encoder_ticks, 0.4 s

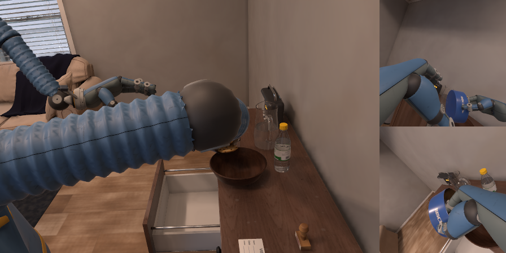R joints 99 34 53 84 62 -5 -59, 841 -47 1053, 1 90 -43, 97 -11 -20, 0, tips 28 65 197, 36 93 201, 8 87 198, -22 97 192. L joints 127 40 15 125 -45 56 30, 693 167 1146, 41 -80 -44, -89 -25 -38, 154, tips 26 17 196, 37 -167 199, 7 -168 200, -22 -169 194. Torso joints 356. Camera 126 -827 1584, 57 69 -45, 74 -67 -10
3175,2439,2647,3009,2755,1995,1382,0,28,65,197,36,93,201,8,87,198,-22,97,192,3496,2504,2218,3471,1540,2684,2386,154,26,17,196,37,-167,199,7,-168,200,-22,-169,194,356

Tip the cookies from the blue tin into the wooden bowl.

3029,2469,2674,2881,2780,1664,1356,0,28,85,189,36,73,192,8,86,198,-22,97,192,3500,2505,2218,3472,1540,2682,2387,154,26,17,196,37,-167,199,7,-168,200,-22,-169,194,354
